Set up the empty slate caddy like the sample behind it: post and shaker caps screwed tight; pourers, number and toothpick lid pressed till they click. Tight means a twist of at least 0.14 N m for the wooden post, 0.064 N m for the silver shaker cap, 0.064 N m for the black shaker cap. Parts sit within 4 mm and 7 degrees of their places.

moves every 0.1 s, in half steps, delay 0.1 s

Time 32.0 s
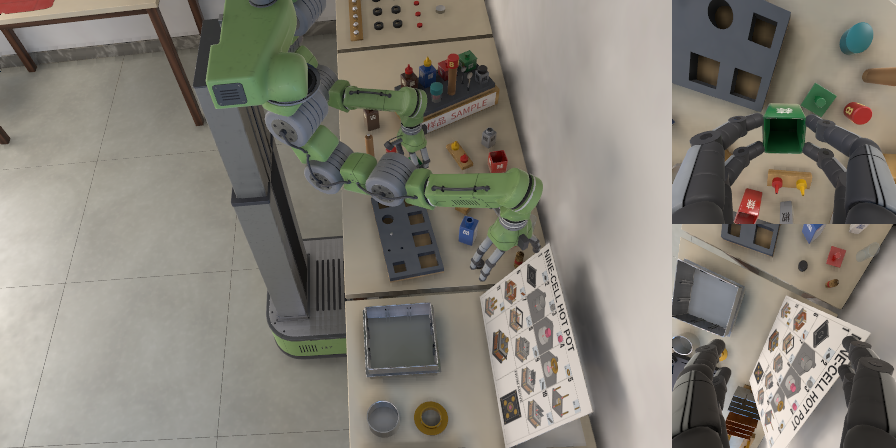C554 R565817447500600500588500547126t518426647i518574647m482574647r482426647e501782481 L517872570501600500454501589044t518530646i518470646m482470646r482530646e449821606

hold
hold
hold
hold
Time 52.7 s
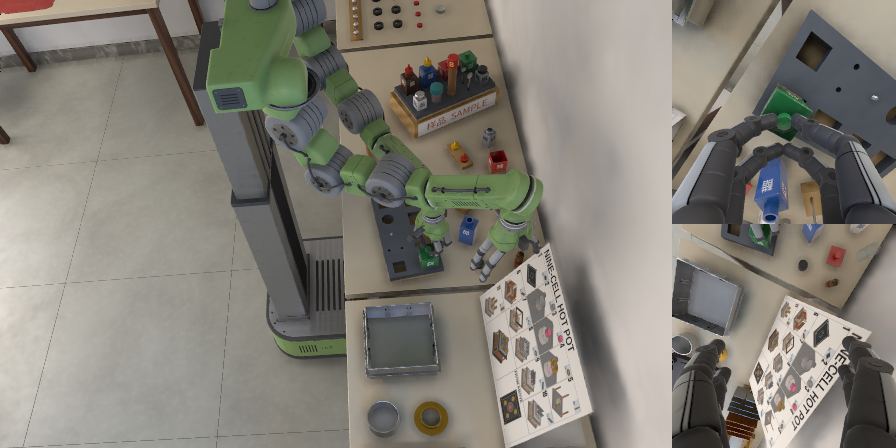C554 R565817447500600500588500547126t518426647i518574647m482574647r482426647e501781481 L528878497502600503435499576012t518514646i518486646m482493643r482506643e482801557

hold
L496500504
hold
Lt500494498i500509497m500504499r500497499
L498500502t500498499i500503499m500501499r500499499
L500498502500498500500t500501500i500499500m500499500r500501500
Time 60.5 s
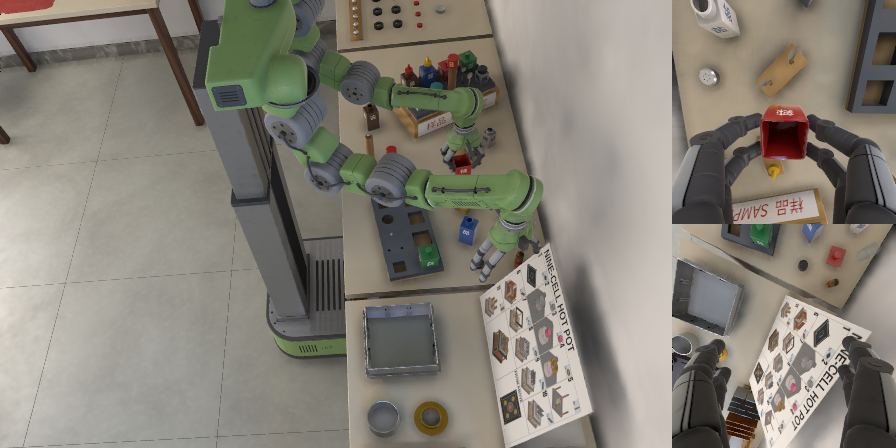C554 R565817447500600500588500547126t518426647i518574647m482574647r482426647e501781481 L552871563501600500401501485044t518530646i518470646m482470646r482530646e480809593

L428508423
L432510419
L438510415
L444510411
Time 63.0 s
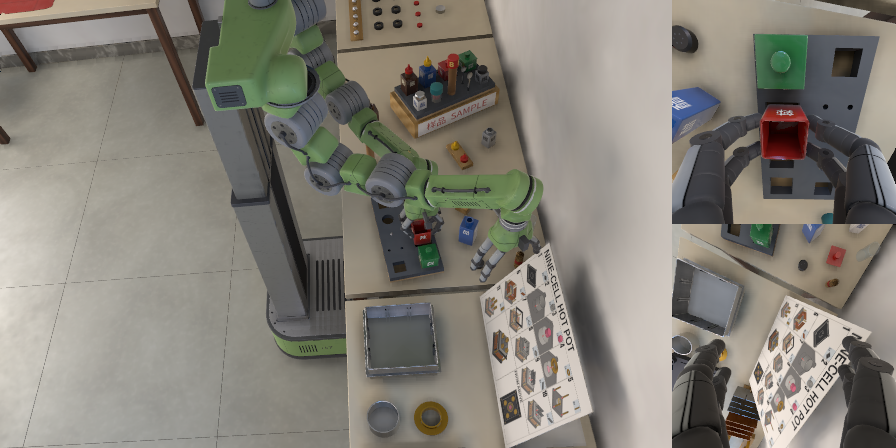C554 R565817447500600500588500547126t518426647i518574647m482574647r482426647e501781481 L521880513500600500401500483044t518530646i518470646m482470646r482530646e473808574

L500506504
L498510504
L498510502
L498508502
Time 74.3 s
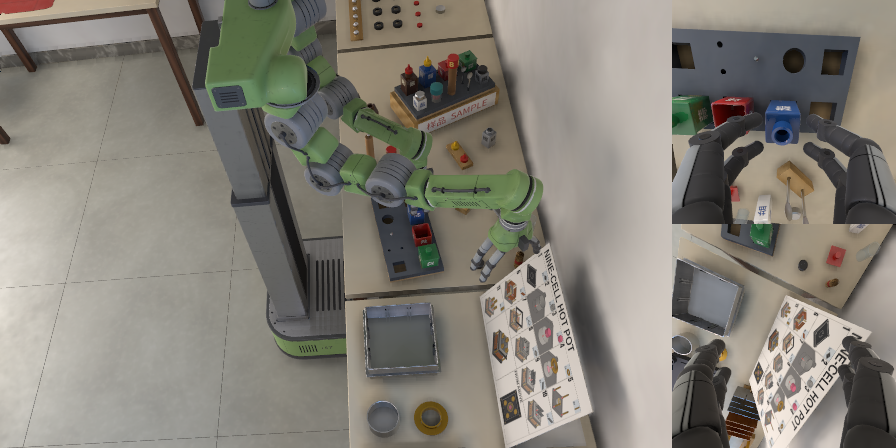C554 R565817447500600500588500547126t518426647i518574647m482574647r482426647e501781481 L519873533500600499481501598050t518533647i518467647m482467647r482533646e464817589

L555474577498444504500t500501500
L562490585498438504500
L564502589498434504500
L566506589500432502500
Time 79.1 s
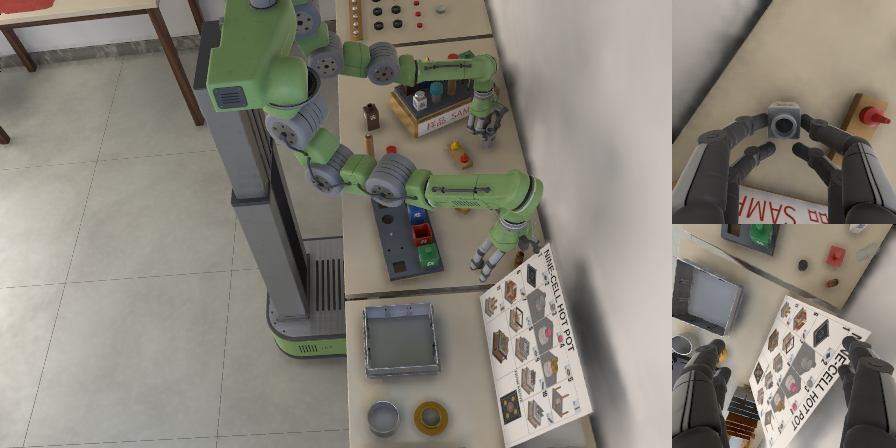C554 R565817447500600500588500547126t518426647i518574647m482574647r482426647e501781481 L579888612509599489424500435030t518523646i518477646m482485644r482516644e498809612

L496490498t500486496i500519494m500509498r500491497
L490480492500506500500m500504500r500496499
L485472479500512500500
L470462451500524500500
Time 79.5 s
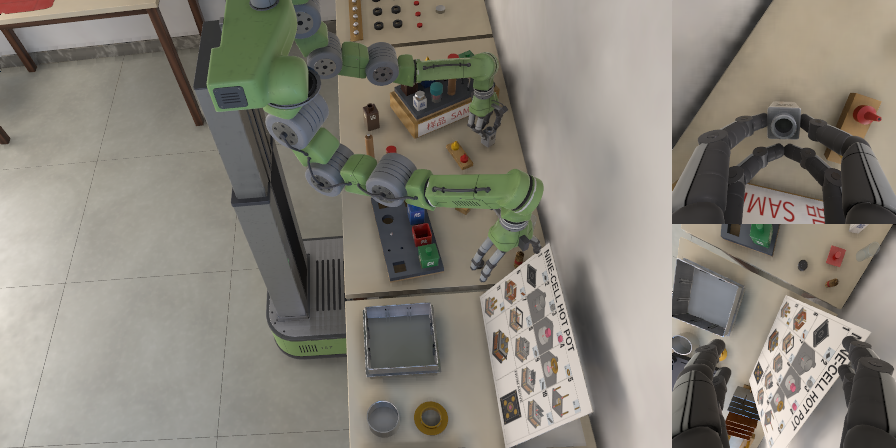C554 R565817447500600500588500547126t518426647i518574647m482574647r482426647e501781481 L578885609509599489421500438029t518522646i518477646m482494642r482507642e496809611

L455454426500536500500
L448452413500544500500e459506470
L444454409500546500500e465506470
L444462407500546502500e469504471
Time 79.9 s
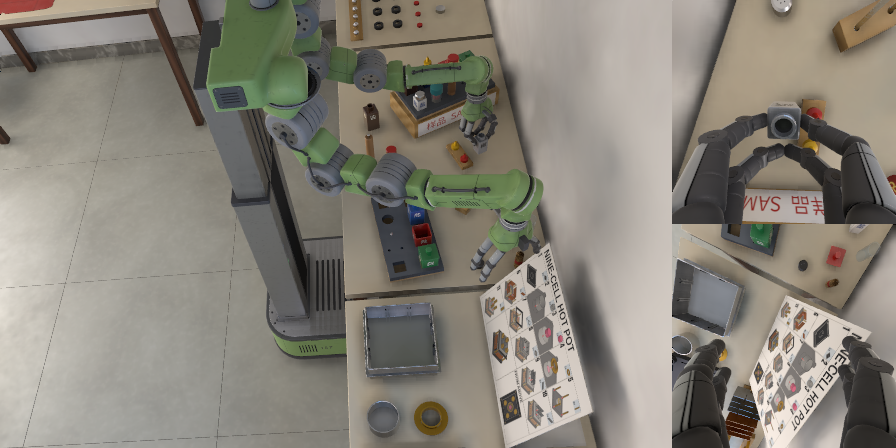C554 R565817447500600500588500547126t518426647i518574647m482574647r482426647e501781481 L569876595506599488408501460029t518522646i518477646m482494642r482507642e489810607

L444468405500548502500
L444476405500550502500
L442480403498550502500
L440482403498550502500
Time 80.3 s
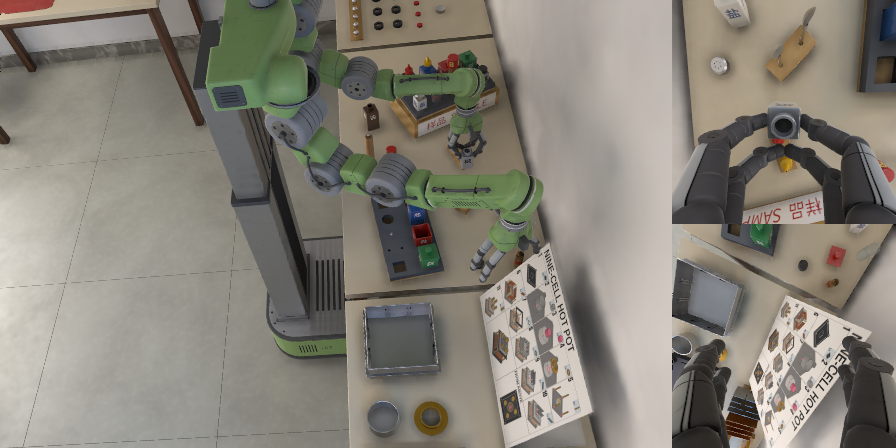C554 R565817447500600500588500547126t518426647i518574647m482574647r482426647e501781481 L557870574502599487400501495029t518522646i518477646m482494642r482507642e481811600

L441480401500550502500
L441480399500550502500
L441482401498548502500
L442482403498548502500
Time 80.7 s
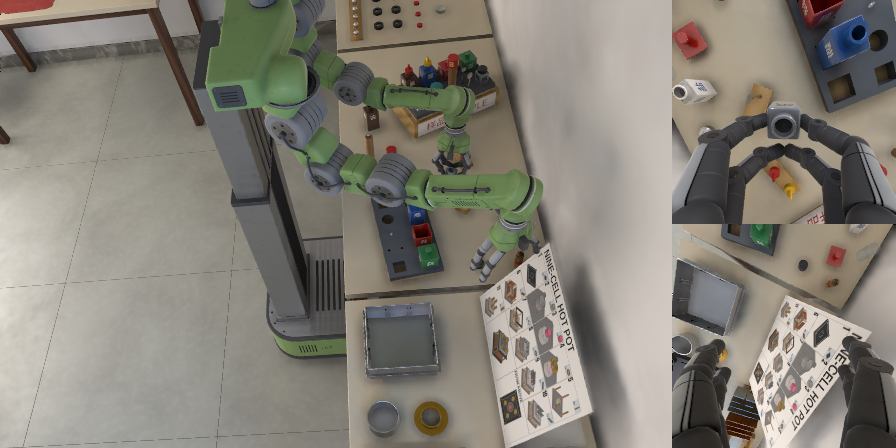C554 R565817447500600500588500547126t518426647i518574647m482574647r482426647e501781481 L543866550496599488406500535029t518522646i518477646m482494642r482507642e476810592

L444482403498550502500
L442486403498550502500
L440492403500550502500
L440502403500548500500
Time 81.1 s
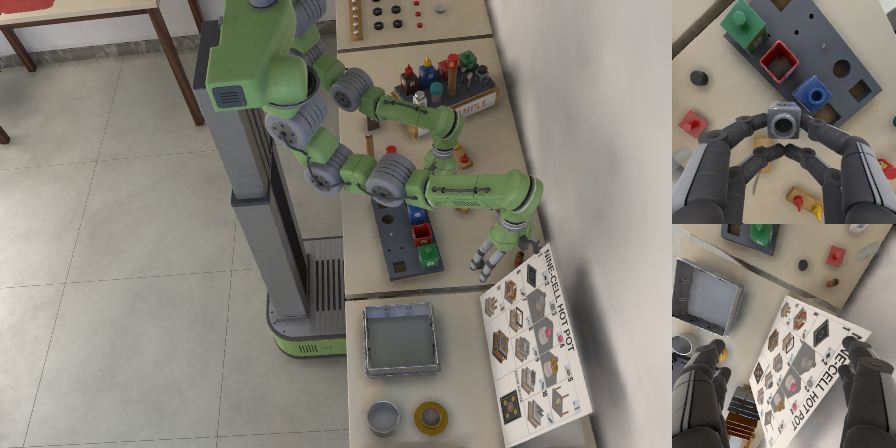C554 R565817447500600500588500547126t518426647i518574647m482574647r482426647e501781481 L532863532491599490422500563029t518522646i518477646m482494642r482507642e476808586

L442512403498548500500
L442520405498548502500
L444522405498548502500
L446528407498546500500
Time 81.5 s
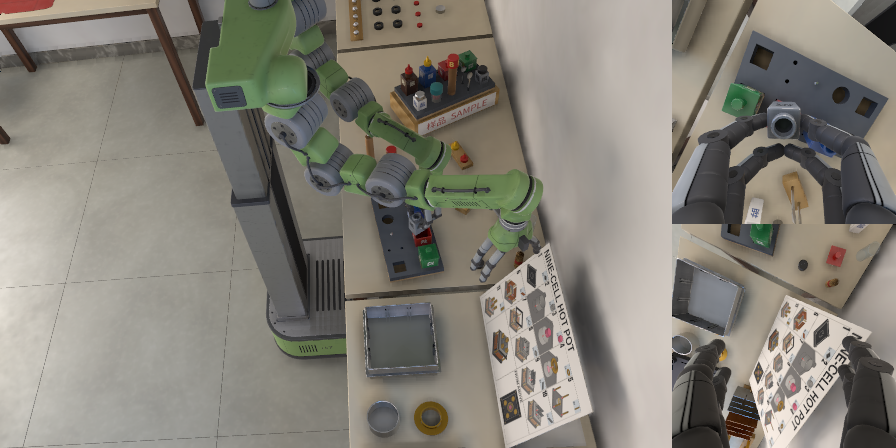C554 R565817447500600500588500547126t518426647i518574647m482574647r482426647e501781481 L520867511488599495450499587029t518522646i518477646m482494642r482507642e476806574

L446534411498544500500
L455538428498538500500
L467538444498528500500
L479526469498516500500
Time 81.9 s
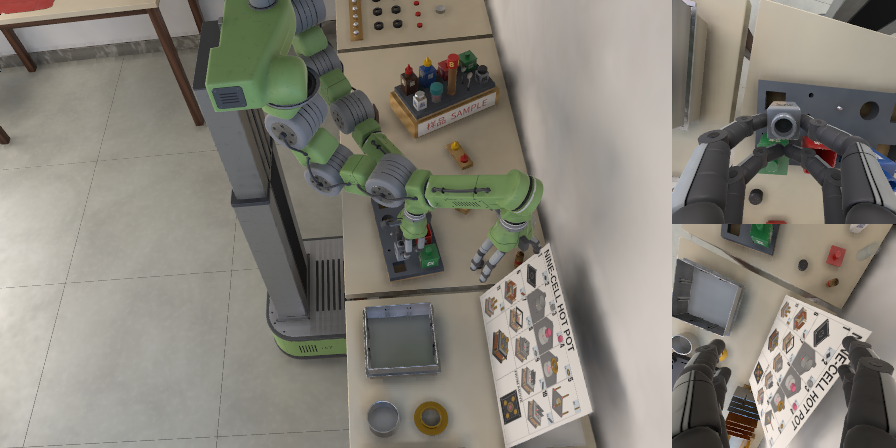C554 R565817447500600500588500547126t518426647i518574647m482574647r482426647e501781481 L509876492486599499481498598029t518522646i518477646m482494642r482507642e476803558

Re502498498 L490514490e501508488
L498512500498502498500
L498514504
L498510502498500500500
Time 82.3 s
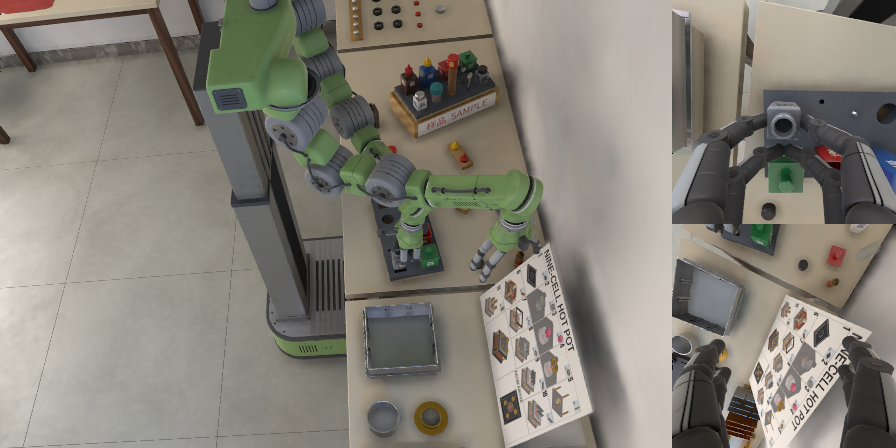C554 R565817447500600500588500547126t518426647i518574647m482574647r482426647e501781481 L508879490487599499484499599029t518522646i518477646m482494642r482507642e476805556

L498508502
L500506502
hold
hold
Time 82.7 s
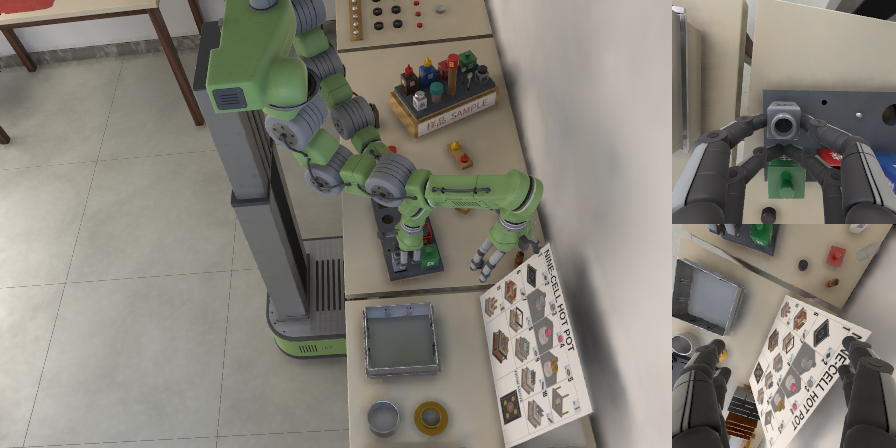C554 R565817447500600500588500547126t518426647i518574647m482574647r482426647e501781481 L508881490486599499484499599029t518522646i518477646m482494642r482507642e476805556

hold
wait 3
L498500504
L498500504498498500500
L500502504496498500500
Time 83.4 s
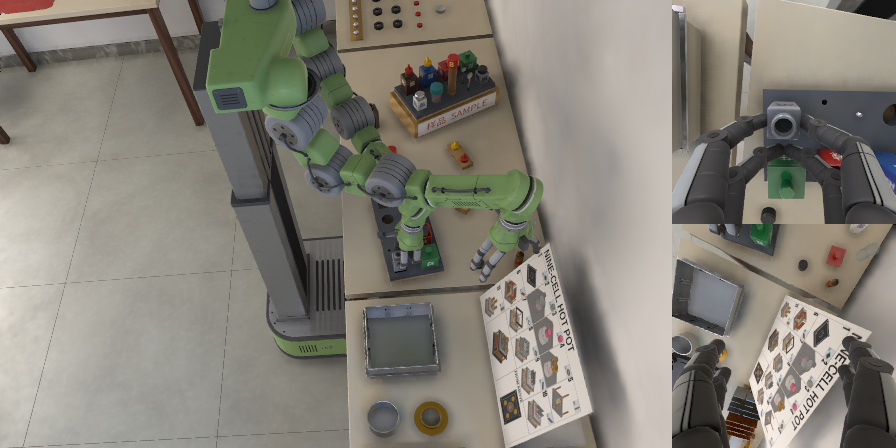C554 R565817447500600500588500547126t518426647i518574647m482574647r482426647e501781481 L508881490487599498483500599029t518522646i518477646m482494642r482507642e476806557

hold
L498502504
L498506502
L498510502
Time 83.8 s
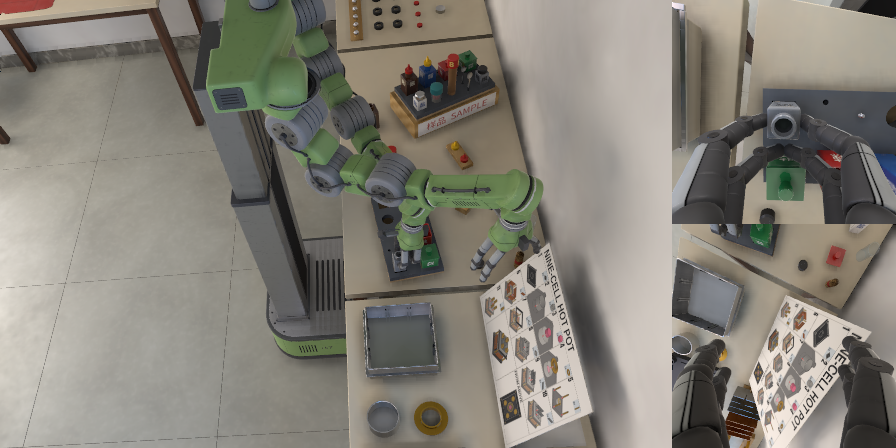C554 R565817447500600500588500547126t518426647i518574647m482574647r482426647e501781481 L508882490487599497483501599029t518522646i518477646m482494642r482507642e476806557

L498510502
L498510504
L498508504
L498508502
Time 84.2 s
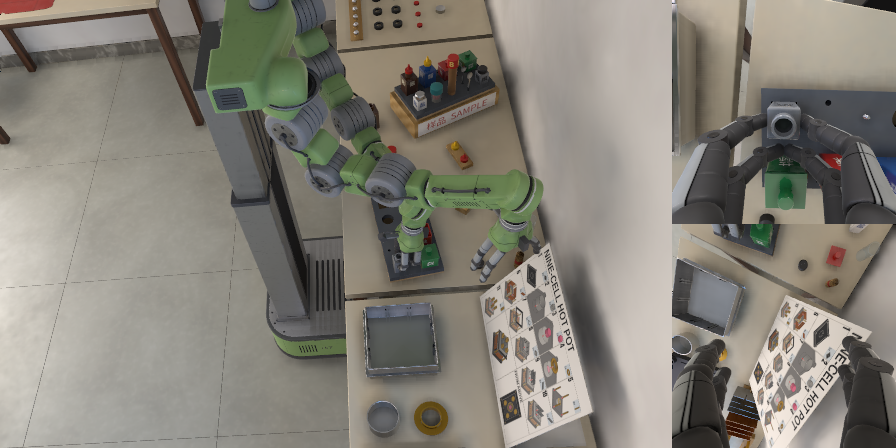C554 R565817447500600500588500547126t518426647i518574647m482574647r482426647e501781481 L508884490487599497483501599029t518522646i518477646m482494642r482507642e476807557

L496510502
L496506502500500498500
L498500502
hold
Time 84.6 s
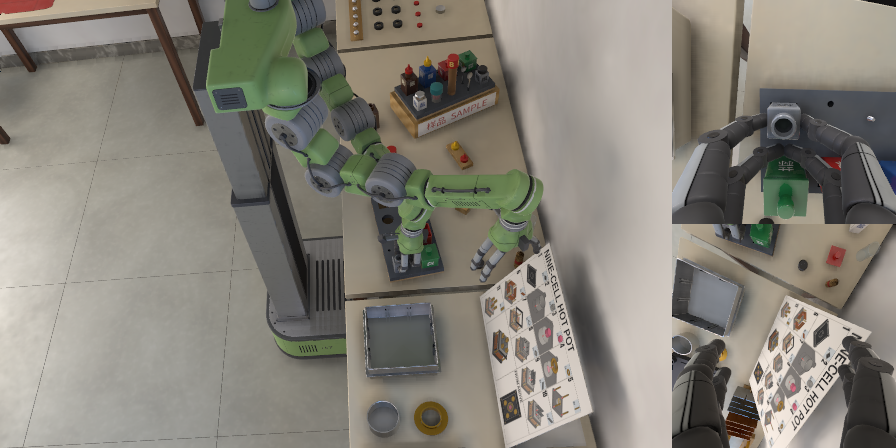C554 R565817447500600500588500547126t518426647i518574647m482574647r482426647e501781481 L508886490487599497483501599029t518522646i518477646m482494642r482507642e476807557

hold
Rt500504500i500496500m500496500r500504500 Lt500492497i500513496m500501499r500498499
Rt500509500i500491500m500491500r500509500 Lt500498500i500503500m500501500r500499500
Rt500512500i500489500m500489500r500511500 L496498502500498500500t500501500i500499500m500499500r500501500
Rt500510500i500489500m500489500r500511500 L496496502t500501500i500499500m500499500r500502500
R498494502t500507500i500489500m500489500r500511500 L498486502t500502500i500498500m500498500r500502500
R498490504t500505500i500489500m500489500r500511500 L498472504500502500500i500498499m500497500r500503500
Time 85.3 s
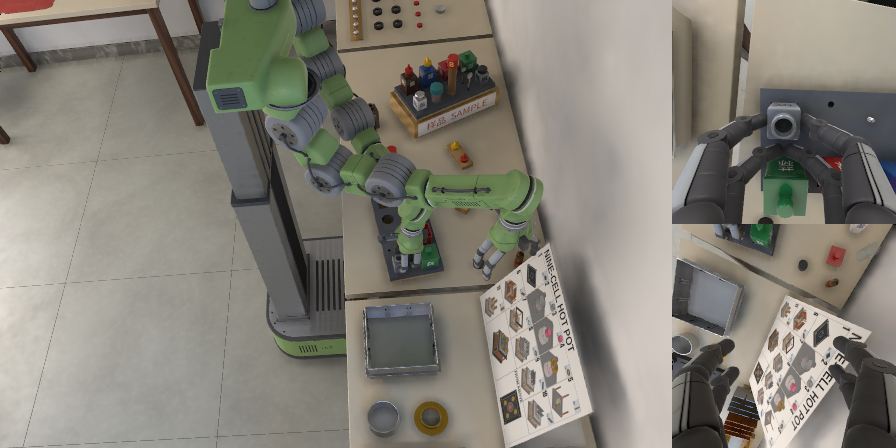C554 R565817447500600500588500547107t518438647i518562647m482562647r482438647e501781481 L508886490487599497482501598033t518523647i518475647m482493642r482508642e476807557

R499488514500494500500t500505500i500489500m500489500r500511500 L500466510t500507500i500494500m500488502r500512502
R503488526500488500500t500506500i500489500m500489500r500511500 L503466520500498498500t500506500m500483503r500515503
R512496549500478500500t500507500i500489500m500489500r500511500e503488522 L514462543500490498500t500503499m500484503r500515503e498502510
R521508571500468500500t500508500i500489500m500489500r500511500 L523460567502484496500i500499500m500489503e494516550
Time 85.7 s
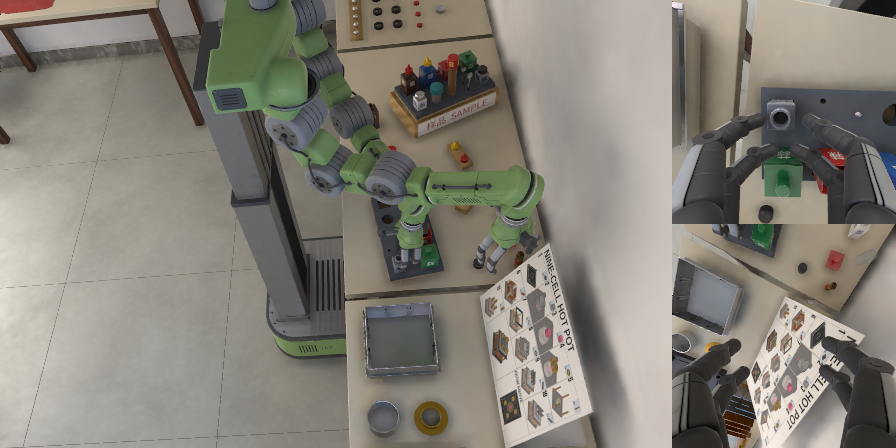C554 R566816450500600500585500552085t518446647i518547647m482547647r482453647e501778484 L509879493488599497481501598044t518530647i518470647m482481644r482520644e475807562

R524514583498462500500t500509500i500489500m500489500r500511500 L530458583500482496500t500499500i500501500m500493502r500506502
R522522585500462500500t500509500i500488500m500488500r500512500 L530462589502482496500
R524530583500462498500t500509500i500488500m500488500r500512500 L534464590502482496500
R524546579500462500500t500509500i500487500m500487500r500513500 L534472590504480496500i500501500r500501500
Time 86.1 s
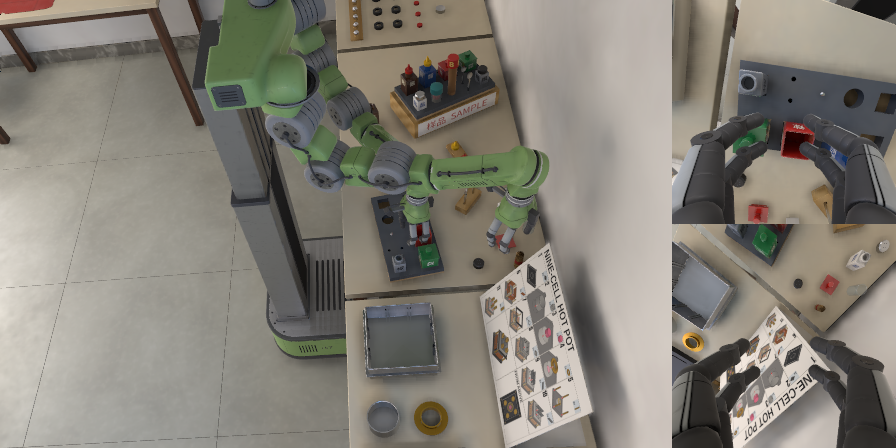C554 R572820468500600500568500573060t518457647i518534647m482534647r482466647e503782492 L516870510492600496468502595043t518529647i518470647m482472647r482528647e472811575

R523564575500464500500t500512500i500494500m500494500r500506500e509536532 L534482592504480496500e499502524
R521578571500466498500t500512500i500495500m500495500r500505500 L534494594504480496500
R517588567500468498500t500512500 L536504596504478496500
R515590561500472498500t500504499i500491498m500491498r500509498 L534510596504478496500
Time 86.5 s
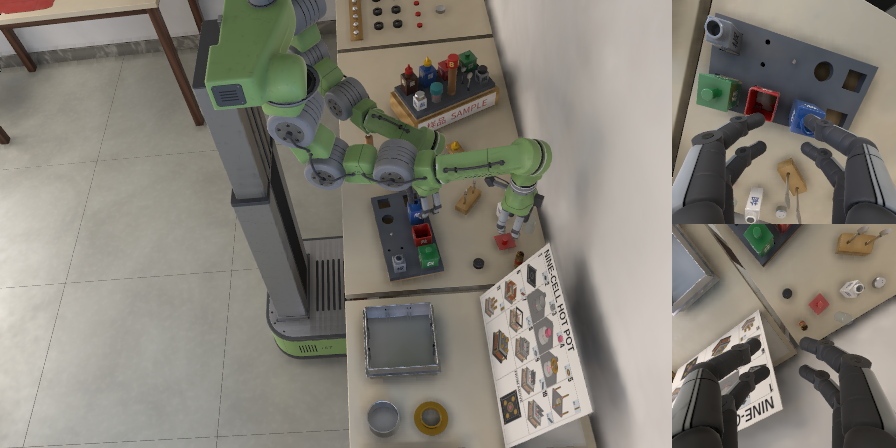C554 R578835483500600500546500589037t518471647i518525647m482525647r482475647e504791499 L524867529495600496455501589042t518529647i518471647m482471647r482529647e470813585

R515594557500474498500t500502500i500499500m500499500r500501500 L534514596504480494500
R516596553500476498500t500502500 L534518592504480494500
R514598551500476498500 L530516581504482496500
R514598551500476498500 L525514567504486498500
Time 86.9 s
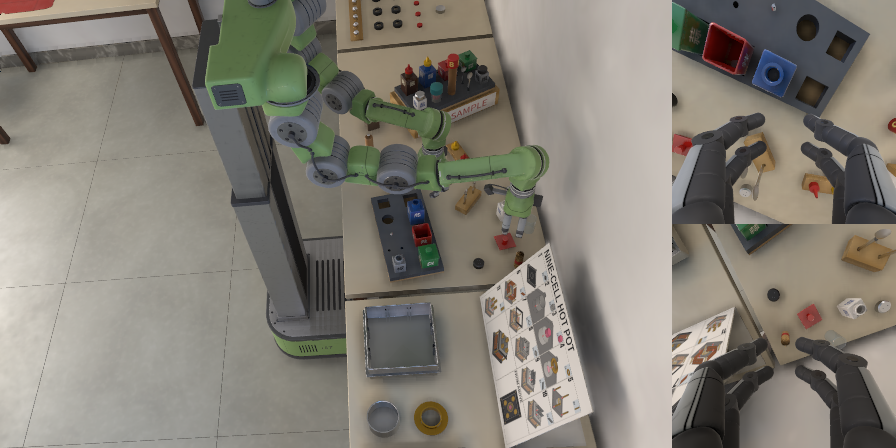C554 R581853493499600500530501595030t518475647i518522647m482522647r482478647e505798503 L531870547498600498443501582042t518529647i518471647m482471647r482529647e468815592

R514596549500476498500 L518512551502490498500
R514594547500478498500 L512506537502492498500
R512584543502482498500 L505502520
R508566534502486498500 L500500506502498498500
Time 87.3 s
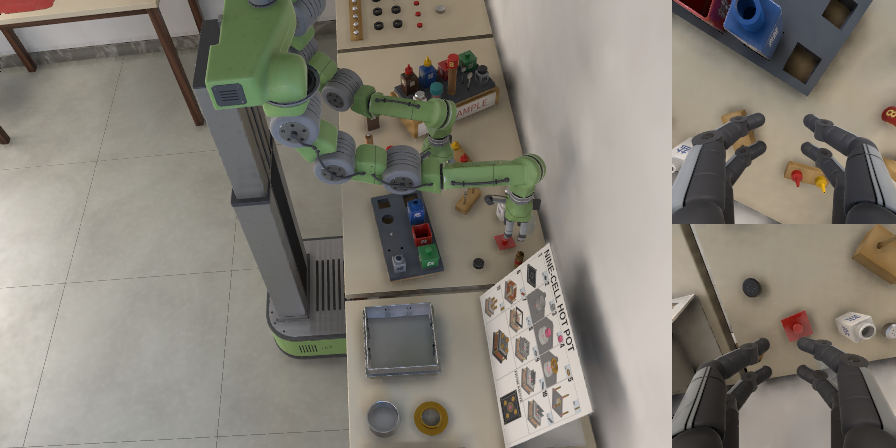C554 R585874504499600499513501599030t518477647i518523647m482523647r482477647e508804507 L536873558499600499436500577042t518529647i518471647m482471647r482529647e468816595

R505546522500490498500
R502528510500494498500
R500516504
R498512502
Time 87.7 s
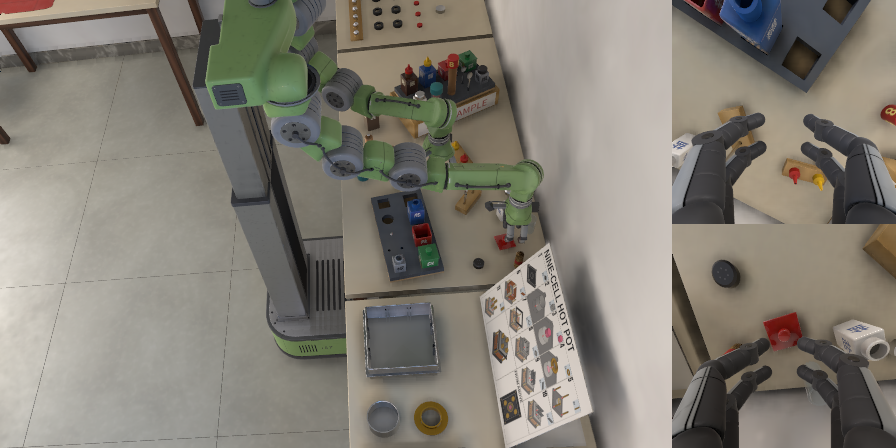C554 R586886509499600500504500600030t518477647i518523647m482523647r482477647e511805509 L536873559500600500435500576042t518529647i518471647m482471647r482529647e468817596

R498508500
R498504500
hold
hold
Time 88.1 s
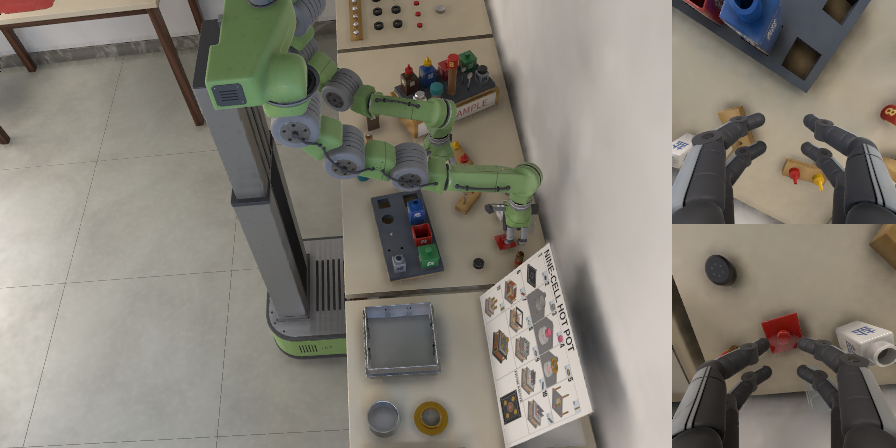C554 R587888509500600500504500600030t518477647i518523647m482523647r482477647e512805509 L536873559500600500435500576042t518529647i518471647m482471647r482529647e468817596

hold
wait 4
L500500500
hold
hold
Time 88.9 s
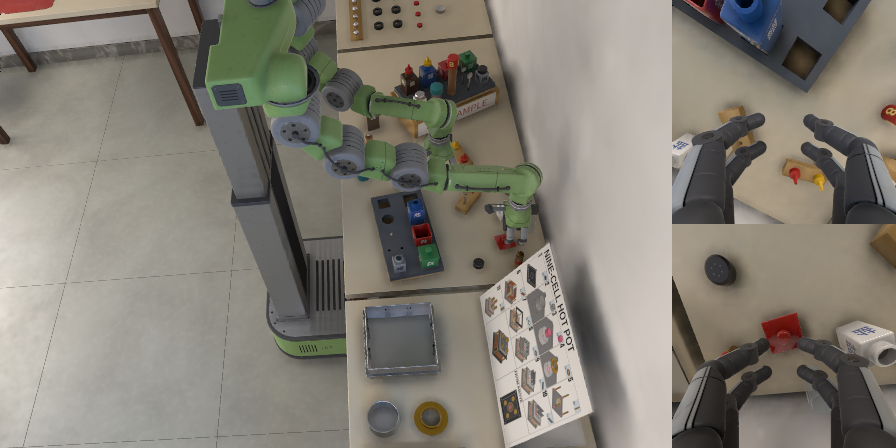C554 R587888509500600500504500600030t518477647i518523647m482523647r482477647e512805509 L536873559500600500435500576042t518529647i518471647m482471647r482529647e468817595

hold
R498514502
R498528502
R498528502498498500500
R498518500
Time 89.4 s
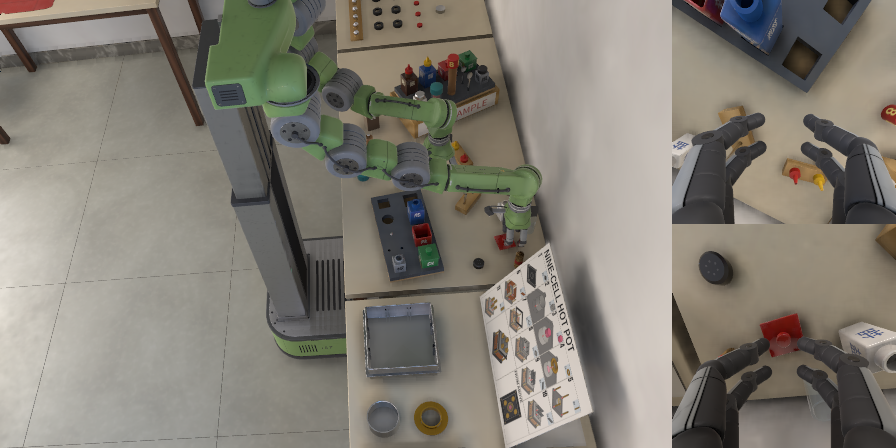C554 R587891509500600500504500600030t518477647i518523647m482523647r482477647e513804509 L536873559500600500435500576042t518529647i518471647m482471647r482529647e468817595

hold
hold
hold
hold
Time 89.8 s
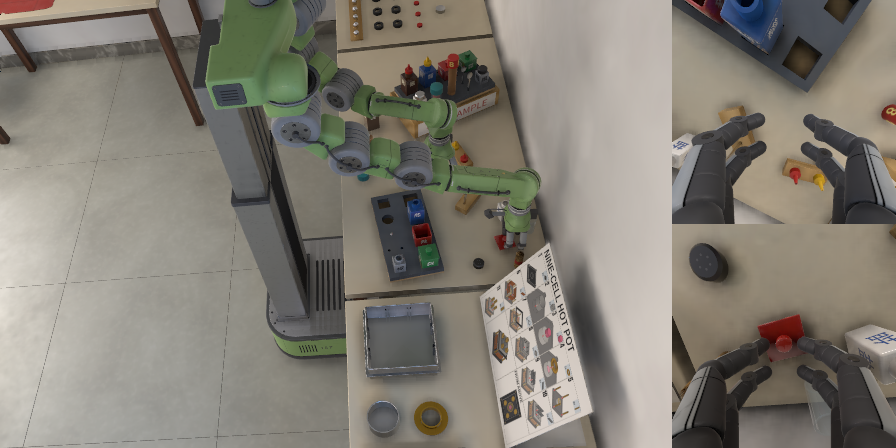C554 R587894509500600499504501600030t518477647i518523647m482523647r482477647e514804509 L536873559500600500435500576042t518529647i518471647m482471647r482529647e468817595

Rt500503500i500496500m500496500r500504500
Rt500509500i500491500m500491500r500509500
Rt500505499i500496499m500496499r500504499
Rt500505498i500492497m500492497r500508497
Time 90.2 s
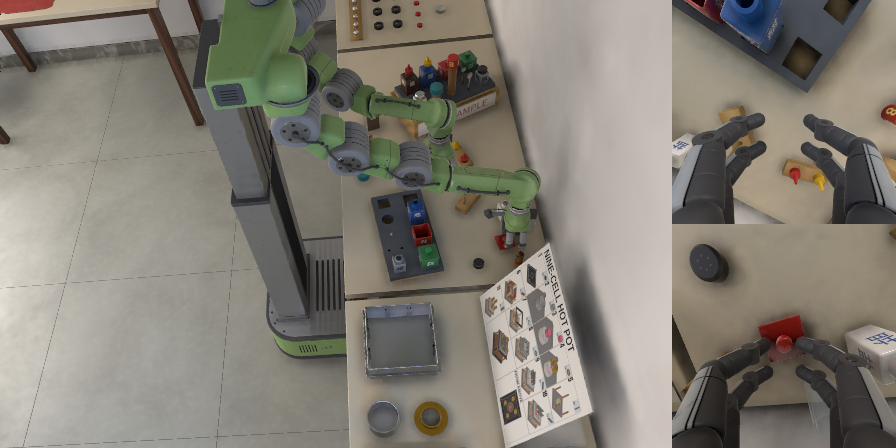C554 R587894509500600499504501600020t518482647i518518647m482518647r482482647e514804509 L536873559500600500435500576042t518529647i518471647m482471647r482529647e468817595

Rt500502500i500497500m500497500r500503500
Rt500503501i500496501m500496501r500503501
Rt500498501i500502501r500502501
Rt500501499i500498499m500499499r500501499
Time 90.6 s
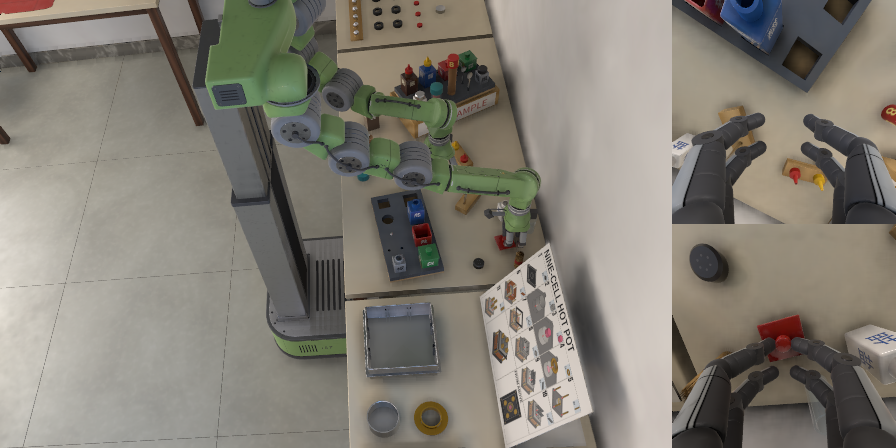C554 R587894509500600499504501600015t518484647i518515647m482514646r482486646e514804509 L536873559500600500435500576042t518529647i518471647m482471647r482529647e468817595

Rt500505498i500492497m500494497r500506497
Rt500510496i500486495m500489495r500512495
Rt500510497i500486495m500488496r500512496
R496494502m500492497r500508497
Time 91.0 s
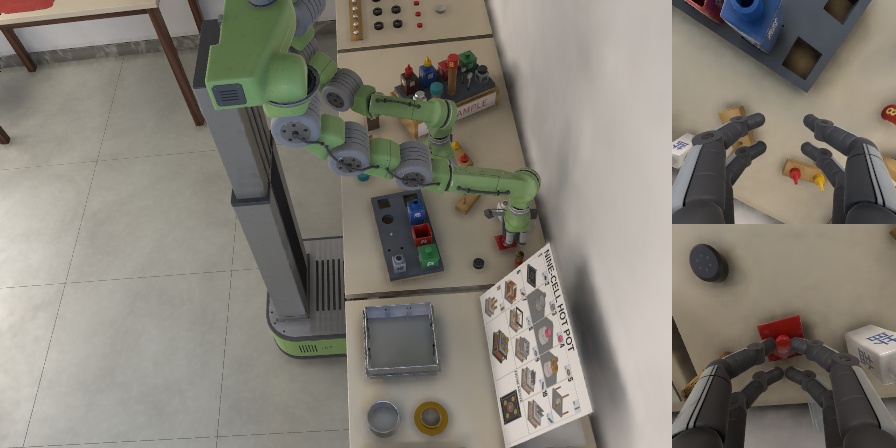C554 R587894509500600499504501600012t518485646i518514646m482507644r482493644e514804509 L536873559500600500435500576042t518529647i518471647m482471647r482529647e468817595

R494490502
R488482501
R474476501
R446470503500502500500
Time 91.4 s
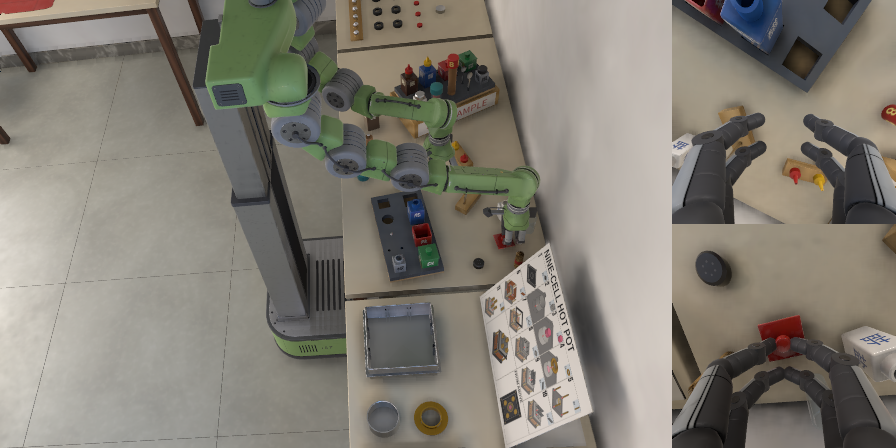C554 R585891509500600499504501600012t518486647i518514646m482506644r482494644e509807510 L536873559500600500435500576042t518529647i518471647m482471647r482529647e468817595

R416466504
R400464503500502500500
R398464505
R400468505500504502500
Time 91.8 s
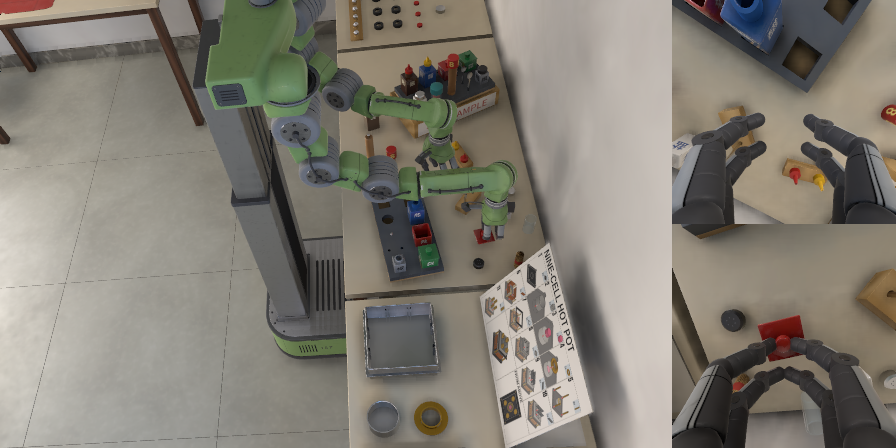C554 R568884510501600499505501600012t518486647i518514646m482506644r482494644e493816510 L536873559500600500435500576042t518529647i518471647m482471647r482529647e468817595

R400468505
R400468505500502502500
R400468505500502502500
R398472505
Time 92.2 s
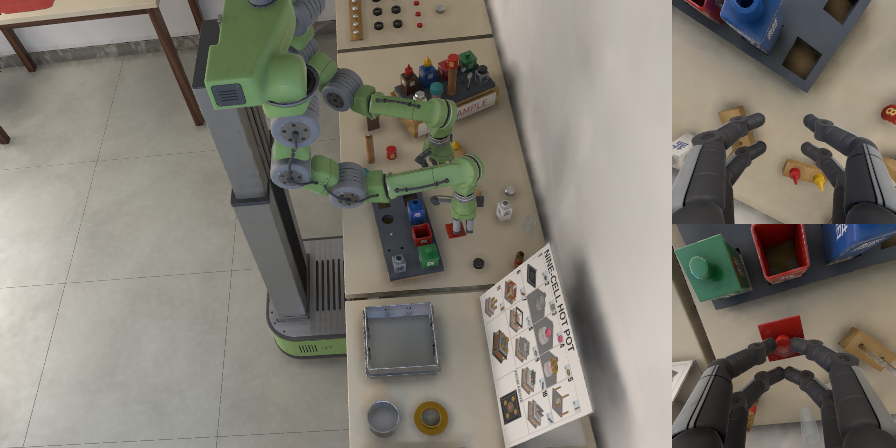C554 R547877511501600500507500600012t518486647i518514646m482506644r482494644e472820510 L536873559500600500435500576042t518529647i518471647m482471647r482529647e468816595

R400476505500502502500
R416484504
R438492503500502502500
R466500502
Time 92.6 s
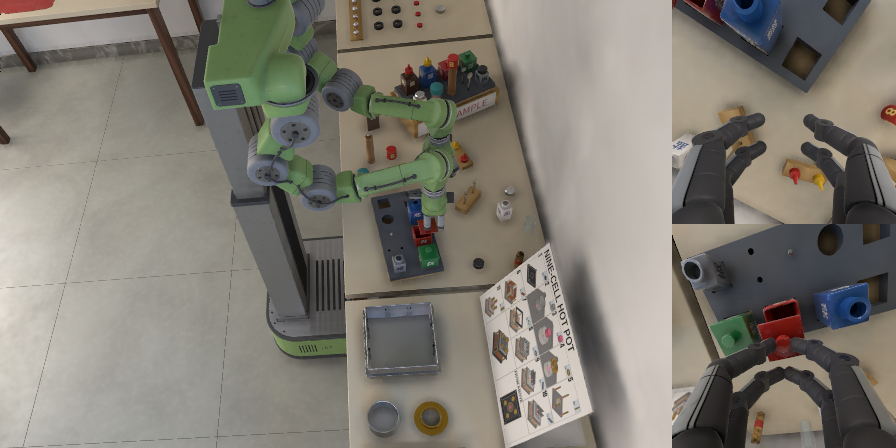C554 R528873512501600499508500600012t518486647i518514646m482506644r482494644e453821509 L536873559500600500435500576042t518529647i518471647m482471647r482529647e468816595

R486504501
R496510500
R498512500500500502500
R498512502
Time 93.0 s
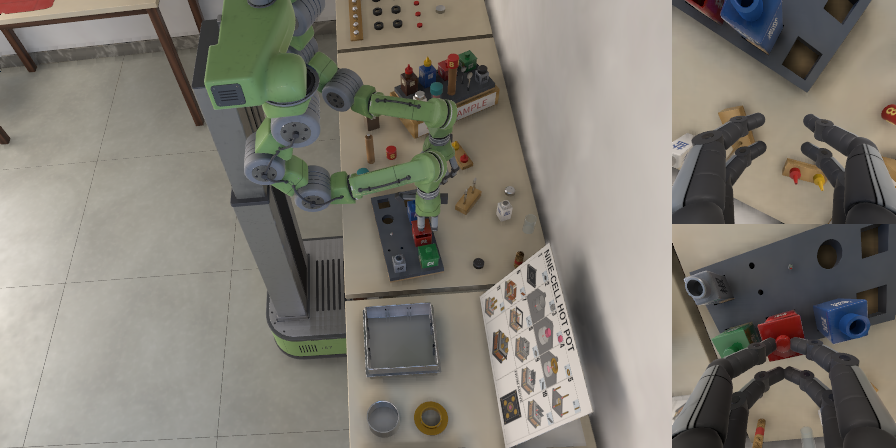C554 R526874513500600500509500600012t518486647i518514646m482506644r482494644e449821509 L536873559500600500435500576042t518529647i518471647m482471647r482529647e468816595

R496510502
R496506500
hold
hold
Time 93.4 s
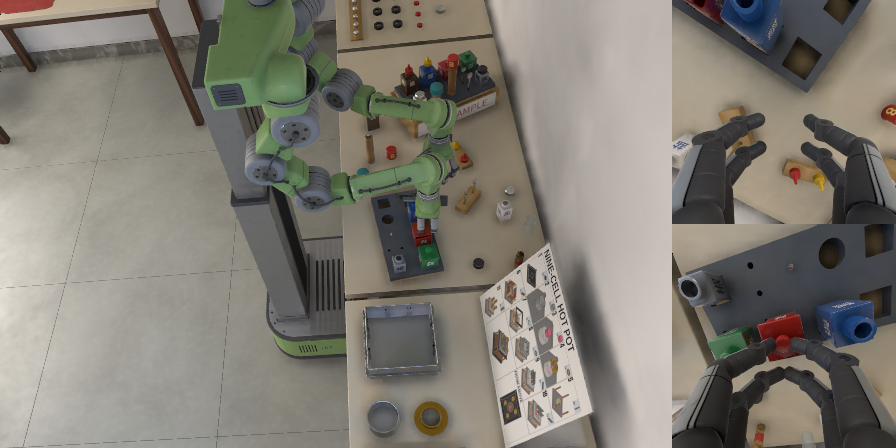C554 R525876513500600500509500600012t518486647i518514646m482506644r482494644e449822509 L536873559500600500435500576042t518529647i518471647m482471647r482529647e468816595

hold
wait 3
R500500502500498498500
R502502504500494498500
R504504506500492498500
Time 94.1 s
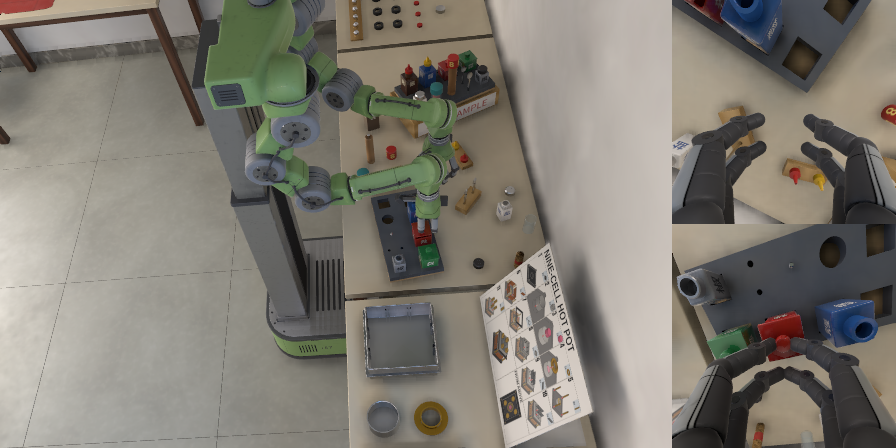C554 R526876513501600500507500600012t518486647i518514646m482506644r482494644e449822509 L536873559500600500435500576042t518529647i518471647m482471647r482529647e468816595

R502504504
R498506500
R498508500
R498510502
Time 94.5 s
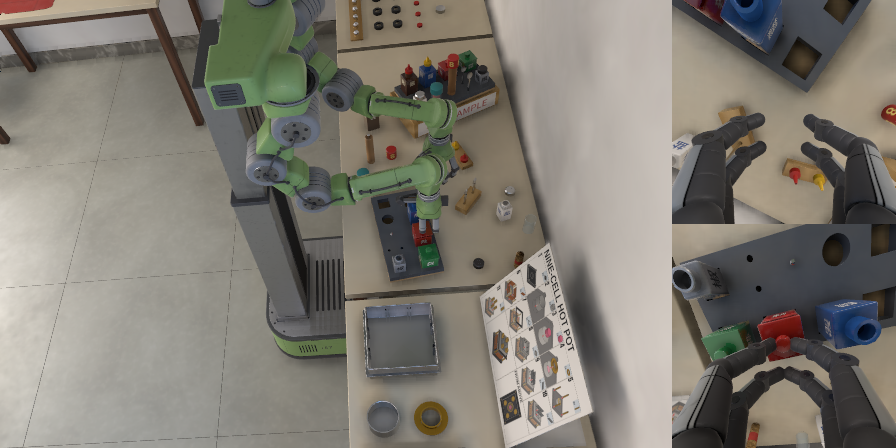C554 R526878513501600500505500600012t518486647i518514646m482506644r482494644e449823509 L536873559500600500435500576042t518529647i518471647m482471647r482529647e468816595

R498510502
hold
R498498500
hold
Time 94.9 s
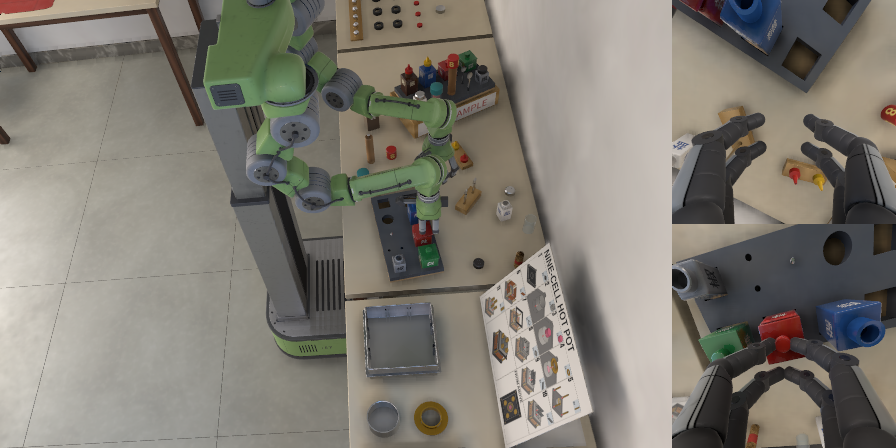C554 R526878513501600500505500600012t518485647i518513646m482506644r482494644e449823509 L536873559500600500435500576042t518529647i518471647m482471647r482529647e468816595

hold
hold
hold
hold
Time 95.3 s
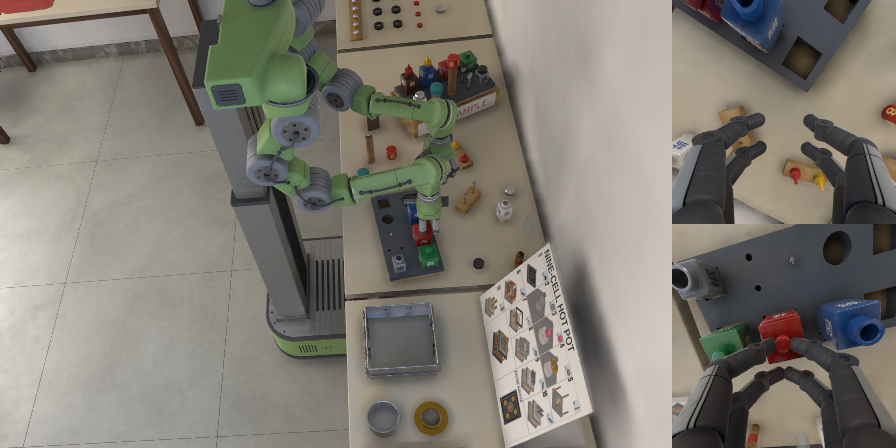C554 R526878513501600500505500600012t518486647i518513646m482506644r482494644e449823509 L536873559500600500435500576042t518529647i518471647m482471647r482529647e468816595

R498494502t500510496
R498488502
R498488500
R498492500
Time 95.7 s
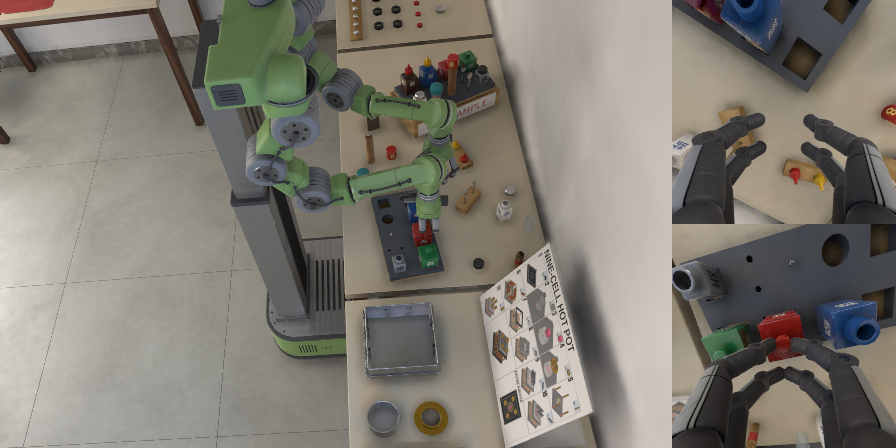C554 R526877513501600500505500600012t518486647i518514646m482506644r482494644e449822509 L536873559500600500435500576042t518529647i518471647m482471647r482529647e468817595

hold
hold
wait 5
R500500500
hold
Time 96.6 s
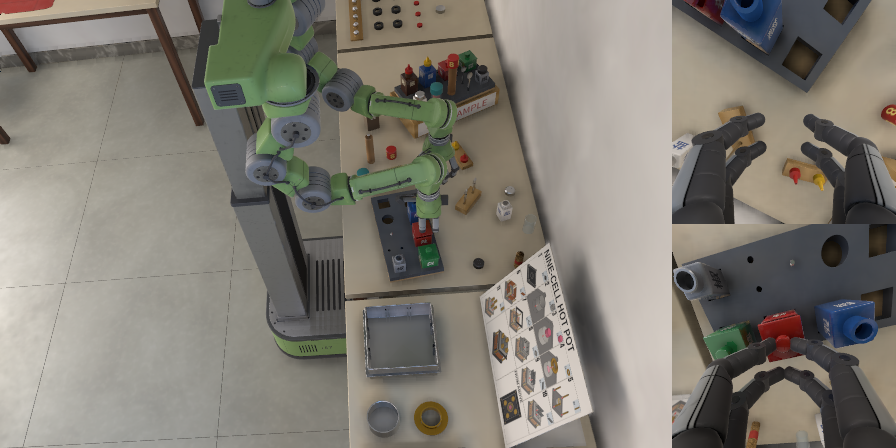C554 R526877513501600500505500600012t518486647i518514646m482506644r482494644e449822509 L536873559500600500435500576042t518529647i518471647m482471647r482529647e468816595

hold
R498498500
hold
R498498500498500502500
R498500502498500506500
R498502504498500508500
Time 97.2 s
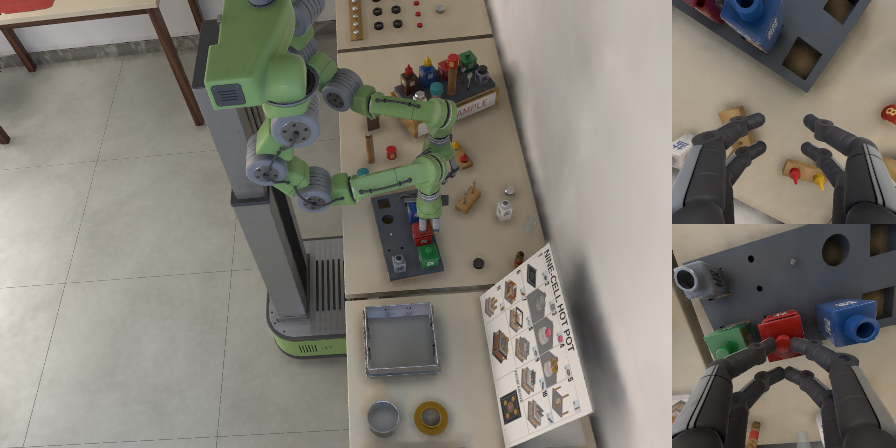C554 R526877513501600499505501600012t518486647i518514646m482506644r482494644e449822509 L536873559500600500435500576042t518529647i518471647m482471647r482529647e468816595

R496502502498500506500
R498502502
R498504502
R498508500
